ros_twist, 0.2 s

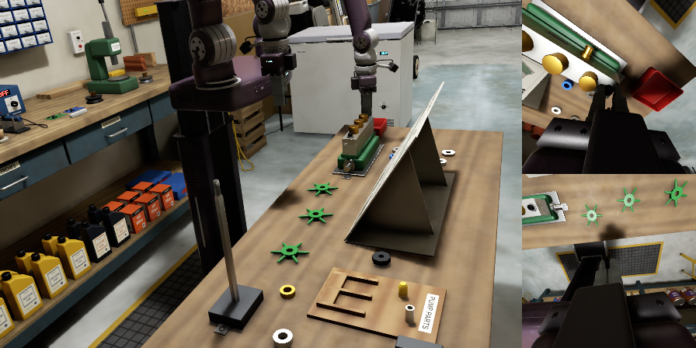R 279 -250 1078, 0 0 -100, 8 -100 0, 5. L 394 138 931, 0 0 -100, -40 92 0, 17. Base. Camera 777 -1276 1385, -45 80 -40, 89 45 -11

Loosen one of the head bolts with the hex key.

right_twist: {linear: {x: 0.000, y: 0.000, z: 0.000}, angular: {x: 0.00, y: 0.00, z: 0.00}}
right_gripper: {position: 0.000}
left_twist: {linear: {x: 0.000, y: 0.000, z: 0.002}, angular: {x: 0.00, y: -0.02, z: 0.14}}
left_gripper: {position: 0.017}
cmd_vel: {linear: {x: 0.000, y: 0.000}, angular: {z: 0.00}}
